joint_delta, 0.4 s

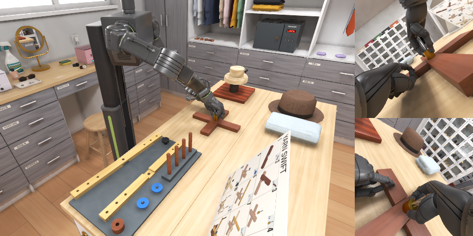R joints 82 35 -122 103 28 -55 102, 518 -134 44, 0 0 -100, 100 -1 0, 19, tips 10 24 104, 19 56 105, 5 56 104, -8 34 51, -17 33 47. L joints 16 17 -54 88 -20 -25 55, 505 -37 -2, 38 -32 -87, -80 35 -49, 0, tips 28 -66 79, 24 -92 102, 4 -33 54, -8 -32 49, -18 -32 46. Torso joints 840. Base. Camera 499 -1090 629, -16 83 -54, 98 18 -1

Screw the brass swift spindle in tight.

R462431560454596285698483t509536481i498482494m499482492r500500497l500501497 L505501493496509492497500t500500500i498514504m500500500r500500500l500500500 B500500500
